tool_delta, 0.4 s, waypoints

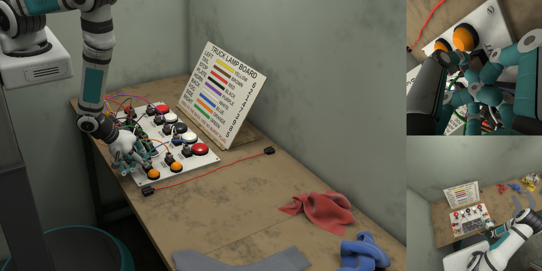R -197 843 1154, 58 79 19, -49 15 86, 19, tips 0 -24 149, 25 -10 108, -4 -5 134, -14 18 147, 20 6 93. Base. Camera 894, 0 54 84, 100 -1 0

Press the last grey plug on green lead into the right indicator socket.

R501499501500500500508t500483498i500500501m500500500r503497498l499500501
